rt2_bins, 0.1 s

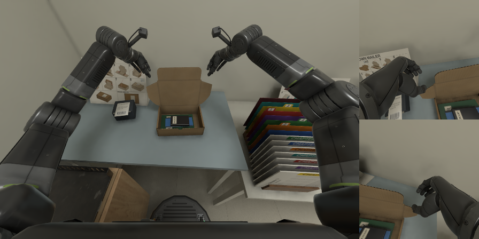R 664 -153 288, 9 38 -92, 99 -15 4, 37, tips 15 21 124, 21 73 125, 4 73 125, -13 73 121, -28 75 109. L 650 159 288, 13 -37 -92, -97 -23 -4, 37, tips 15 -21 125, 21 -73 125, 4 -73 125, -12 -74 121, -28 -75 109. Base. Head 0 49. Camera 73 0 587, 66 0 -76, 0 -100 0

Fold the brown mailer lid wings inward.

0 127 130 122 128 128 127 157 128 128 128 128 128 128 128 128 128 128 128 128 128 128 128 128 126 122 128 128 129 158 128 128 128 128 128 128 128 128 128 128 128 128 128 128 128 128 128 128 128 128
